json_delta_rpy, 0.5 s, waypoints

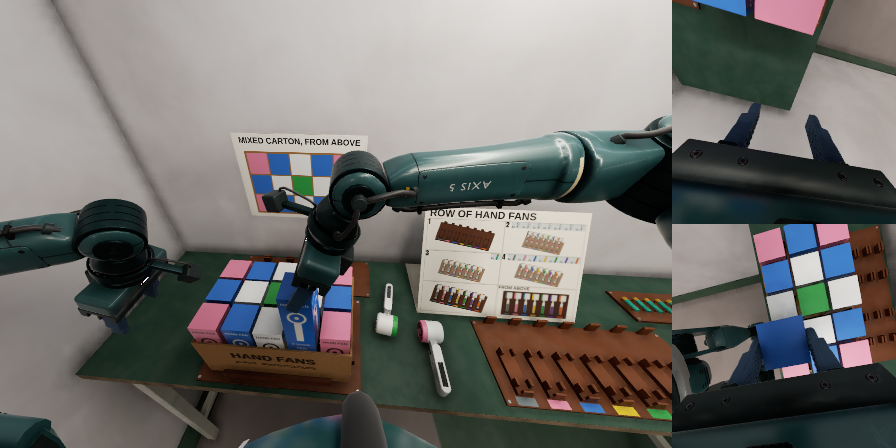R 347 89 275, 0 41 -91, 100 1 1, 55. L 321 386 216, 4 41 -91, -100 -1 -4, 60. Base. Head 5 36. Camera 117 8 577, 80 7 -59, 9 -100 0

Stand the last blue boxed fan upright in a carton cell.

{"right": {"position": {"x": -6.3, "y": -0.1, "z": -61.1}, "rotation": {"roll": -0.4, "pitch": -1.9, "yaw": 0.0}, "grip": 0.47}, "left": {"position": {"x": -0.1, "y": 0.0, "z": 0.0}}}
